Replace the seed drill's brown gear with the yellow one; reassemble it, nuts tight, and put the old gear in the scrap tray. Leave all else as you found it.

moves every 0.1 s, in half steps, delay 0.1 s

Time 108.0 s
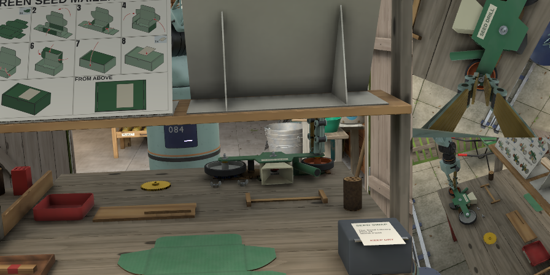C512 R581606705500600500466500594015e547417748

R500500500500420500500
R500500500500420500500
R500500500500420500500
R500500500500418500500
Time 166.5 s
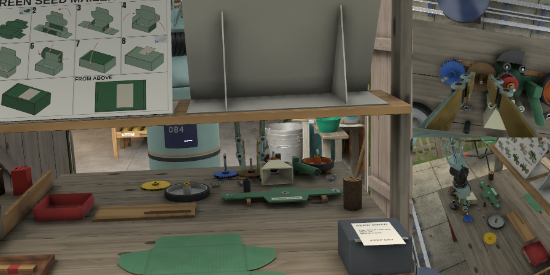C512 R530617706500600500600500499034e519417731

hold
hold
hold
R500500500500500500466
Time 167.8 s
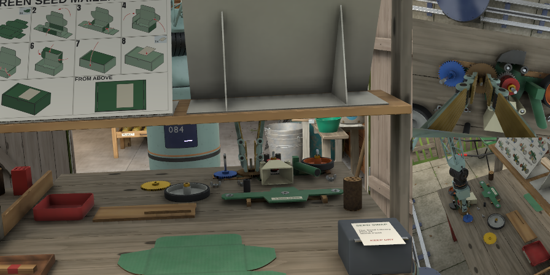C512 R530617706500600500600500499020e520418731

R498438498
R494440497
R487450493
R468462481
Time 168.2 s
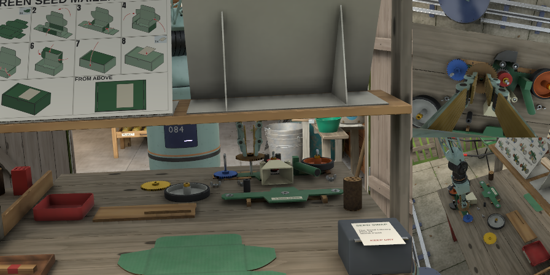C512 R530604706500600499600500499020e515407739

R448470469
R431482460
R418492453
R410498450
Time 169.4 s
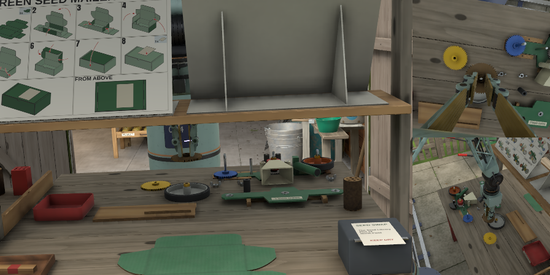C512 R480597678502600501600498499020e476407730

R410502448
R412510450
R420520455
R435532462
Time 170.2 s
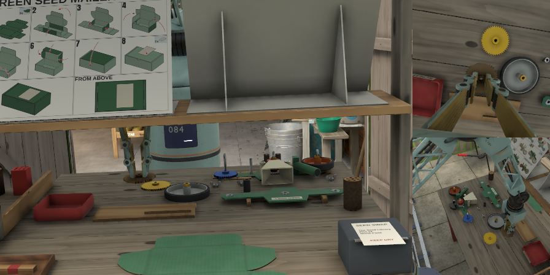C512 R448610660501600501600499499020e454424716

R500550500
R502532502
R502520500
hold
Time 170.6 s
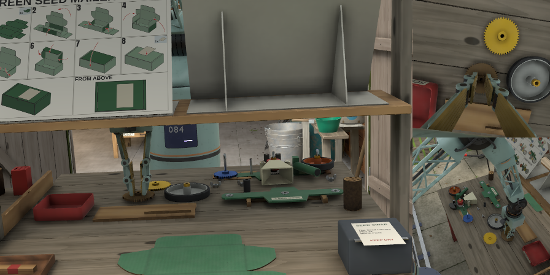C512 R448620660500600500600500499020e454430711

hold
hold
R500502500500500500514
hold
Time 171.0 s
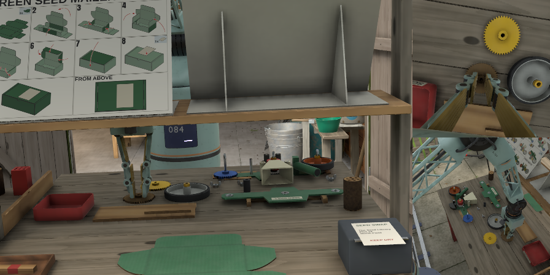C512 R448620660500600500600500499020e454430711

hold
hold
R500496498
R500478500
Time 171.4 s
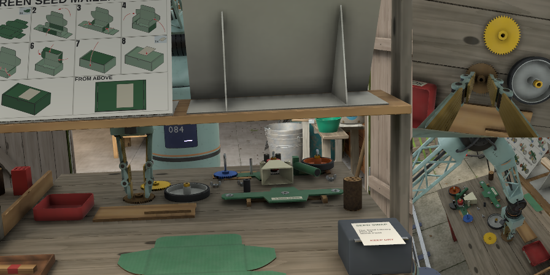C512 R448621660500600500600500499034e454430711

R502456502
R503434510
R506424521
R513432537
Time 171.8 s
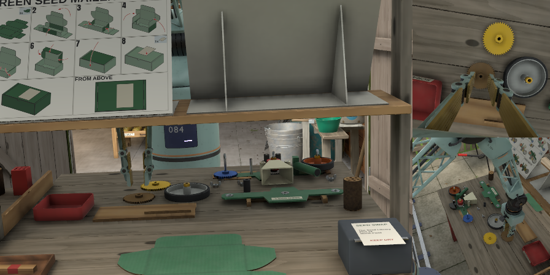C512 R448609661500600499600500499034e455423717

R518448550
R524472568
R529490581
R527512579
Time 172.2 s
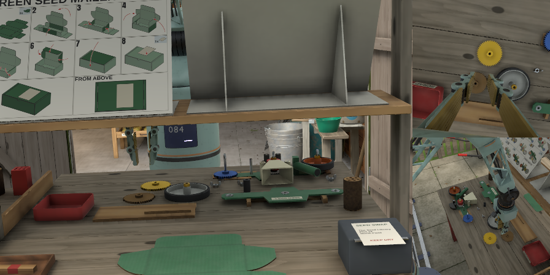C512 R453600674500600499600500499034e458411727

R524530568
R518550550
R511562535
R504556518
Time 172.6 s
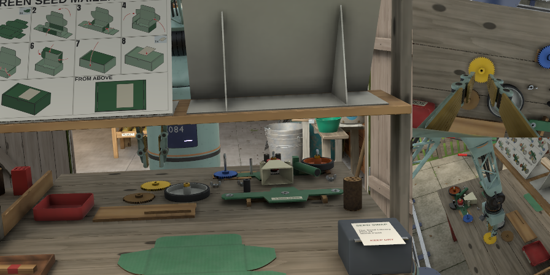C512 R458608687500600499600500499034e461410728

R501540506
R502524500
hold
R500502500
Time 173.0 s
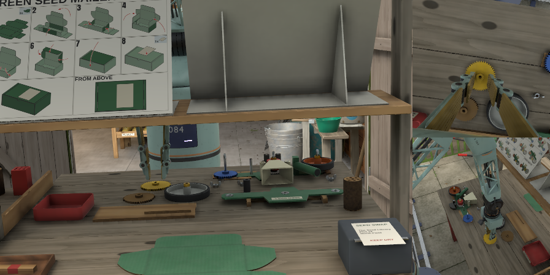C512 R458616688500600500600500499034e461417721

hold
hold
hold
R498508500500502500500
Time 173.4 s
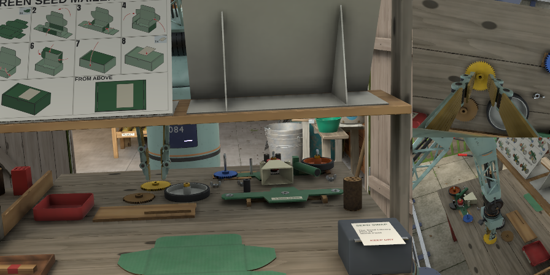C512 R458616688500600500600500499034e461418721

R494518499
R494522499
R498518500
R500510500
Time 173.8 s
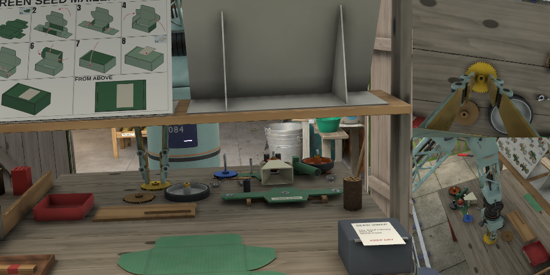C512 R457619688500600500600500498034e460420718

R500504500
hold
hold
R500500500500500500466
hold
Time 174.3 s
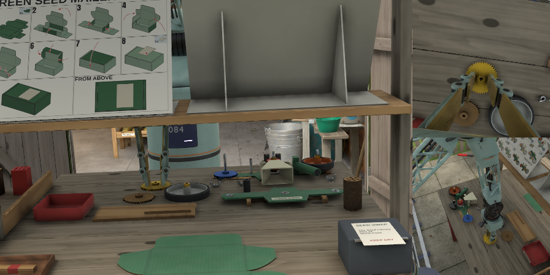C512 R457620688500600500600500498033e460421717

hold
hold
hold
hold
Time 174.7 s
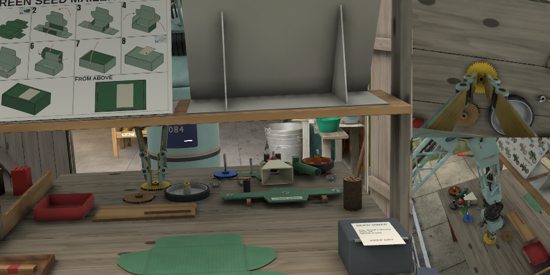C512 R457620688500600500600500498020e460421718

R500490500
R500470500
R504450502
R512434503
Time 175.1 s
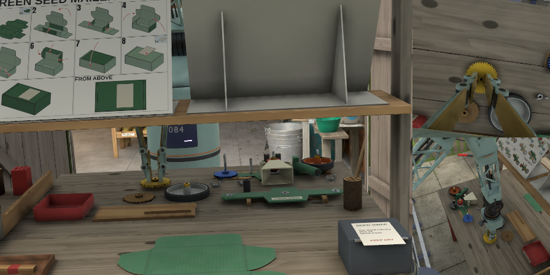C512 R457616688500600500600500498020e460419720

R524430506
R536434507
R551448513
R569462516
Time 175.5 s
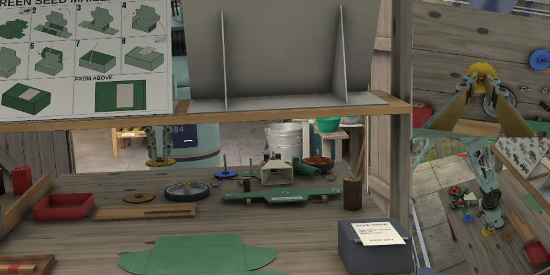C512 R463601690500600499600500498020e464407731

R585478520
R594492522
R600500525
R602502525
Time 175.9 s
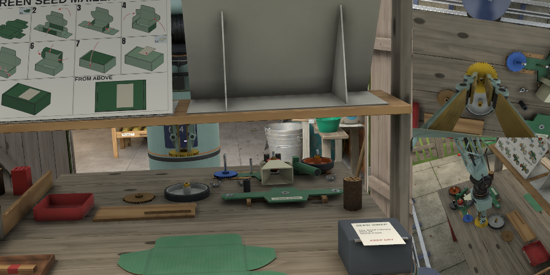C512 R482597694498600499600502498020e478402736

R604502525
R602500525
R602500525
R604502525
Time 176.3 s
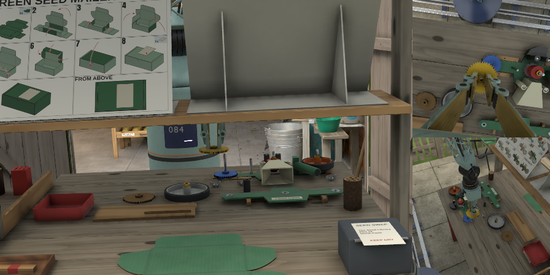C512 R508597701498600499600502498020e498402740

R600504525
R588508522
R569512516
R545516510
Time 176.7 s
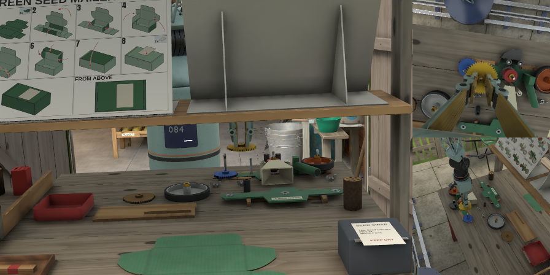C512 R527598705498600499600502498020e512403743

R522514506
R508508501
R502504500
hold
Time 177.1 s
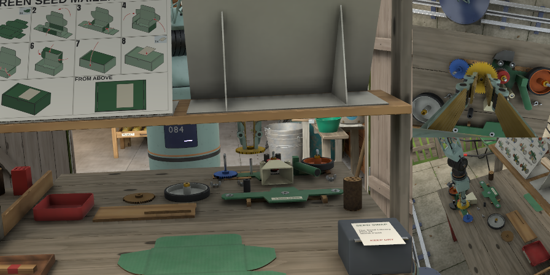C512 R530600706500600500600500498020e514405742

hold
R500500500
hold
R500506500
R500516500
R500522500500498500500
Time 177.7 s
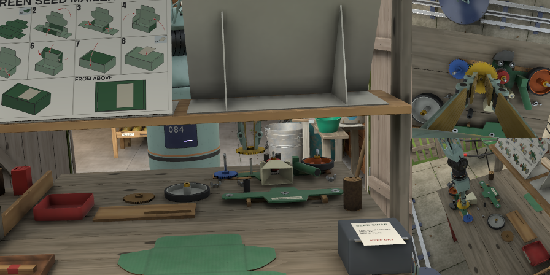C512 R530602706500600500600500498020e515406741

R500524500
R500522500
R500520500
R500514500
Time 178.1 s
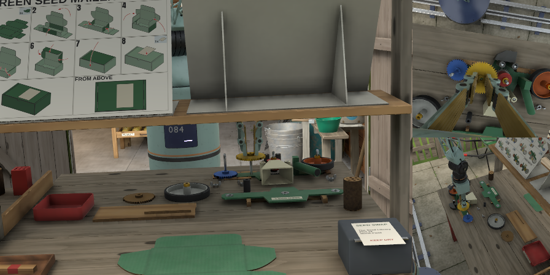C512 R530606706500600500600500499020e516409738

hold
hold
hold
R500518500
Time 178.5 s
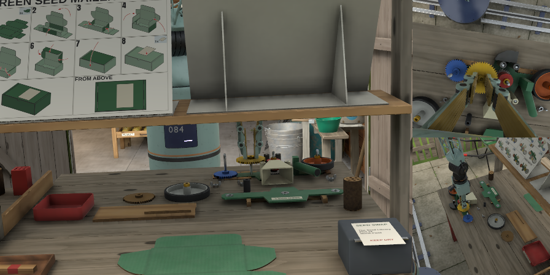C512 R530608706500600500600500499020e517410737

R500534500
R500544498
R500540500
R500530500
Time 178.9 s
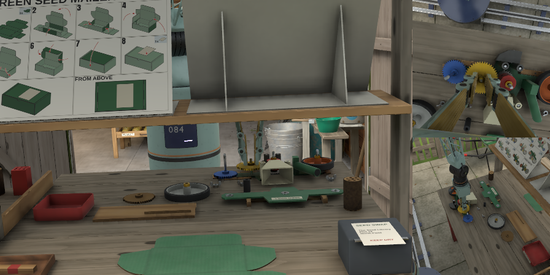C512 R530614706500600501600500499020e519415732

R500520502
hold
R500502500
hold
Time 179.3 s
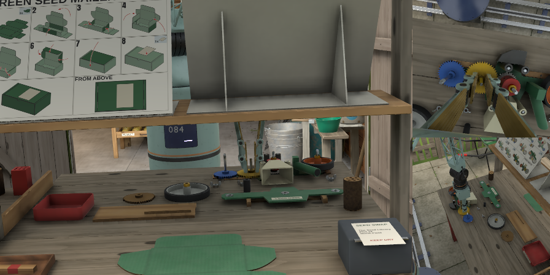C512 R530619706500600500600500499020e520419729

hold
R500502500500500500513
hold
hold
R500500500
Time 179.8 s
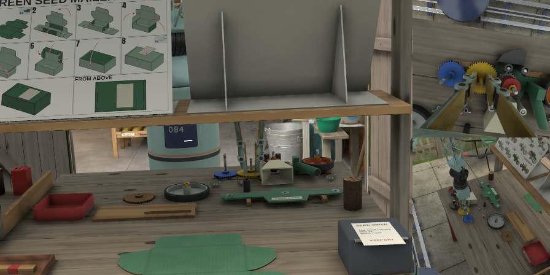C512 R530619706500600500600500499031e520419729

hold
hold
R500490500
R500470500
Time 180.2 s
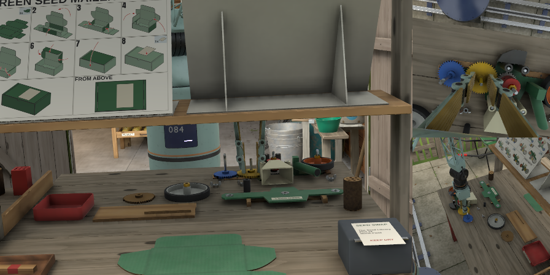C512 R530619706500600500600500499034e520419729

R500448500
R500436500
R499438492
R498448478
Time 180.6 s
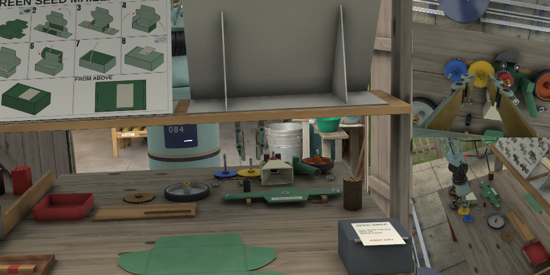C512 R530607706500600499600500499034e517411736

R494464455
R490474431
R488486413
R486496404
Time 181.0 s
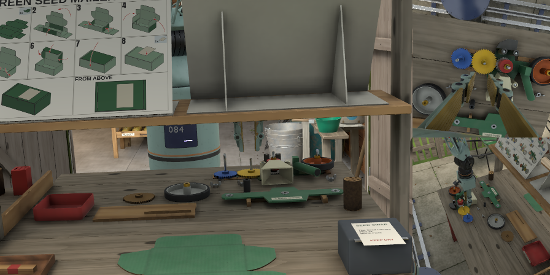C512 R528599694500600500600500499034e512406739

R487502402
R486510404
R487522415
R490536431
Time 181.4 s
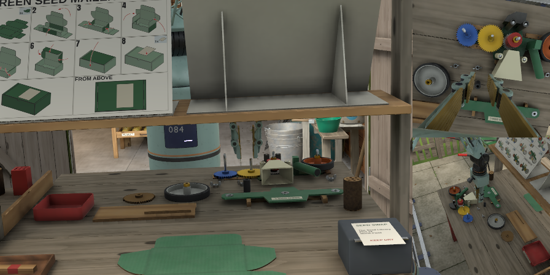C512 R526600674500600502600500499034e507413730

R494542455
R498540480
R501530494
R500518500
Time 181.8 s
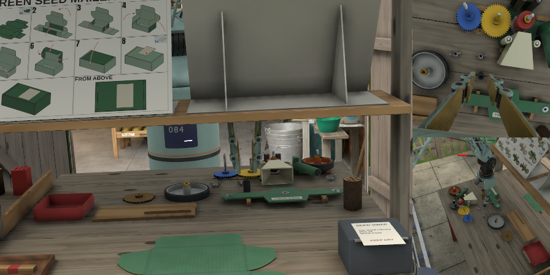C512 R524609665500600502600500499034e507422722

hold
R500500500
hold
hold
hold
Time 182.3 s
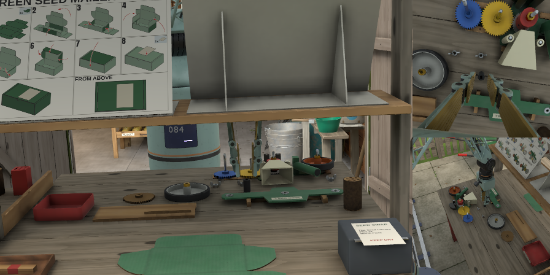C512 R524610665500600500600500499034e507423721

R500516500
R500532500
R500538500
R500530502
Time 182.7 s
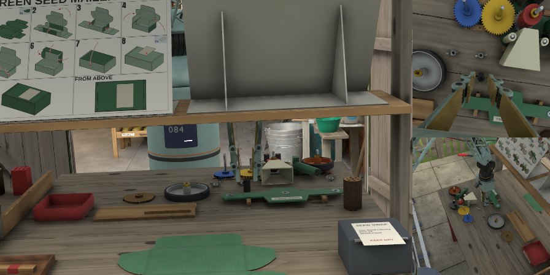C512 R524615665500600500600500499034e508425719

R500516500
hold
hold
R500500500500500500466
hold
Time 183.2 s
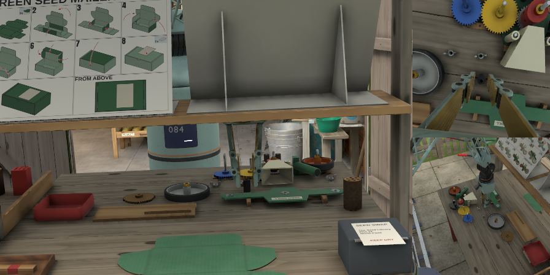C512 R524618665500600500600500499034e509428717

hold
hold
hold
hold
